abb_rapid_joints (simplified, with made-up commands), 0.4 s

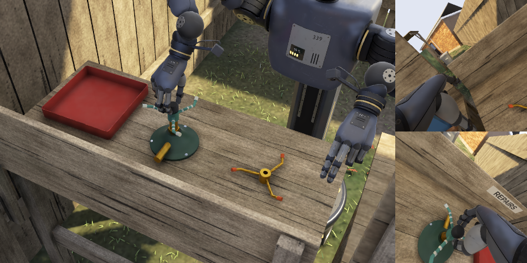R joints 144 45 -137 117 84 -54 70, 529 -213 153, 0 0 -100, 100 -2 0, 34, tips 15 22 125, 24 72 125, 7 72 125, -10 40 66, -22 39 60. L joints 98 67 -76 127 -123 79 -114, 529 249 202, 31 -3 -95, -95 -6 -31, 96, tips 15 12 123, 23 -106 124, 6 -106 125, -10 -40 66, -21 -39 60. Torso joints 595. Camera 1260 359 980, -59 -39 -71, -56 83 1
T_ROB_R: MoveAbsJ [143.8,44.9,-137.4,116.9,84.4,-54.0,69.7], v10, fine, tool0;
T_ROB_R: g_MoveTo 34.5;
T_ROB_R: Set_thumb [15.3,22.1,124.6];
T_ROB_R: Set_index [23.8,71.6,125.5];
T_ROB_R: Set_middle [6.8,71.6,125.3];
T_ROB_R: Set_ring [-10.0,40.5,65.9];
T_ROB_R: Set_little [-21.5,38.7,59.6];
T_ROB_L: MoveAbsJ [98.4,66.5,-76.4,127.2,-122.7,78.6,-114.3], v10, fine, tool0;
T_ROB_L: g_MoveTo 96.0;
T_ROB_L: Set_thumb [15.1,12.3,123.0];
T_ROB_L: Set_index [23.2,-105.5,124.3];
T_ROB_L: Set_middle [5.9,-106.2,125.3];
T_ROB_L: Set_ring [-10.0,-39.9,66.0];
T_ROB_L: Set_little [-21.3,-38.6,60.0];
Set_torso [594.7];

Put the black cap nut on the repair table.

T_ROB_R: MoveAbsJ [133.7,33.2,-126.0,109.7,87.0,-86.4,115.2], v150, fine, tool0;
T_ROB_R: g_MoveTo 34.3;
T_ROB_R: Set_thumb [15.2,22.2,124.7];
T_ROB_R: Set_index [23.8,71.4,125.5];
T_ROB_R: Set_middle [6.9,71.2,125.3];
T_ROB_R: Set_ring [-10.0,40.4,65.6];
T_ROB_R: Set_little [-20.6,38.8,59.4];
T_ROB_L: MoveAbsJ [98.4,66.6,-76.4,127.3,-122.7,78.6,-114.3], v10, fine, tool0;
T_ROB_L: Set_thumb [15.0,12.0,123.1];
T_ROB_L: Set_index [22.6,-105.7,124.2];
T_ROB_L: Set_middle [5.5,-106.2,125.3];
T_ROB_L: Set_ring [-10.2,-39.9,66.3];
T_ROB_L: Set_little [-20.8,-38.5,60.4];
